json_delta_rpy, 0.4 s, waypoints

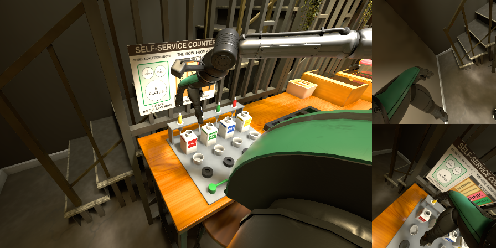R 362 -373 259, 0 -1 -100, 98 -20 0, 96, tips 15 -12 123, 23 106 124, 6 106 125, -10 40 66, -21 39 60. L 326 375 537, 0 0 -100, -100 0 0, 96, tips 15 12 123, 21 -106 124, 4 -106 125, -13 -107 122, -28 -104 102. Base. Head -45 36. Camera 67 -62 524, 57 -57 -59, -71 -71 1

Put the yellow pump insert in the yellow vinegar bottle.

{"right": {"position": {"x": 17.6, "y": -10.8, "z": -1.8}, "rotation": {"roll": 0.0, "pitch": 0.0, "yaw": -1.4}, "grip": 0.85, "thumb": {"thumb_x": 0.0, "thumb_y": 11.0, "thumb_z": 1.2}, "index": {"index_x": 0.0, "index_y": -14.6, "index_z": 1.3}, "middle": {"middle_x": 0.0, "middle_y": -11.5, "middle_z": 0.0}, "ring": {"ring_x": 0.0, "ring_y": 0.1, "ring_z": 0.0}, "little": {"little_x": 0.4, "little_y": 0.1, "little_z": 0.2}}, "left": {"position": {"x": -0.3, "y": 0.0, "z": -0.3}}}
